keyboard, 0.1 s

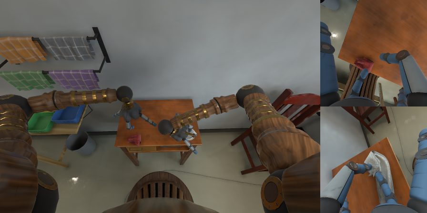R 183 823 364, 56 79 25, -76 61 -24, 20, tips 0 -20 179, 145 0 158, 0 20 179, -146 0 157. L -179 750 412, 0 100 0, 23 0 97, 56, tips 0 38 179, 145 0 158, 0 -38 179, -144 0 159. Base. Head 0 55. Camera 862, 0 81 58, 100 0 0

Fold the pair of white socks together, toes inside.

R> a4 r4 s1
